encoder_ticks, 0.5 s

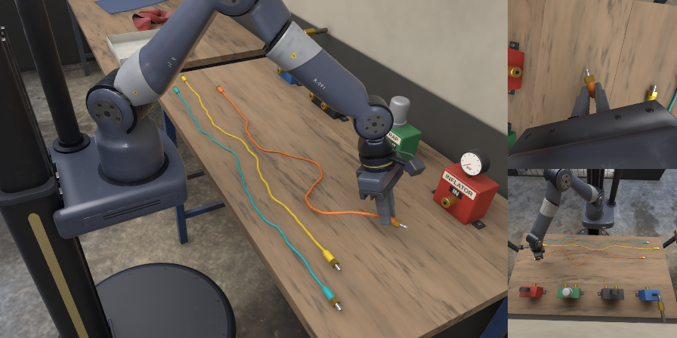R joints 40 50 76 -13 36 32, 489 -401 72, 16 -31 -94, -89 -46 0, 13. Torso joints 537. Base. Camera -47 -833 673, 36 70 -61, 90 -45 2
2505,2611,2912,1898,2459,2409,13,537,0,0,2048

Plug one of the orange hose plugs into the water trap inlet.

2377,2553,3018,1948,2396,2272,0,537,0,0,2048
